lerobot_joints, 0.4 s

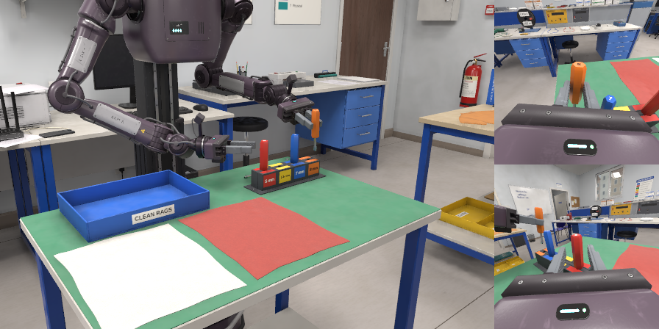R joints 2 34 -69 96 33 17 -155, 418 26 921, 76 64 5, 64 -76 0, 42. L joints -36 -2 10 124 -15 -14 -4, 462 241 971, 95 -8 -30, -12 -98 -13, 25. Torso joints 822. Base. Camera 1391 -731 1264, -76 58 -31, 61 79 1
{"right_j1.pos": 2.1, "right_j2.pos": 33.6, "right_j3.pos": -68.6, "right_j4.pos": 96.2, "right_j5.pos": 33.0, "right_j6.pos": 16.8, "right_j7.pos": -155.3, "right_grip.pos": 38, "left_j1.pos": -36.4, "left_j2.pos": -2.3, "left_j3.pos": 9.7, "left_j4.pos": 124.1, "left_j5.pos": -14.8, "left_j6.pos": -14.1, "left_j7.pos": -4.4, "left_grip.pos": 22, "t1.pos": 821.5, "forward.pos": 0.0, "left.pos": 0.0, "turn_left.pos": 0.0}

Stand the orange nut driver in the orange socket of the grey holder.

{"right_j1.pos": 2.1, "right_j2.pos": 33.6, "right_j3.pos": -68.6, "right_j4.pos": 96.1, "right_j5.pos": 33.0, "right_j6.pos": 16.8, "right_j7.pos": -155.3, "right_grip.pos": 38, "left_j1.pos": -39.3, "left_j2.pos": -3.7, "left_j3.pos": 10.6, "left_j4.pos": 120.3, "left_j5.pos": -17.2, "left_j6.pos": -2.1, "left_j7.pos": 1.0, "left_grip.pos": 0, "t1.pos": 821.6, "forward.pos": -0.1, "left.pos": -0.1, "turn_left.pos": 0.0}
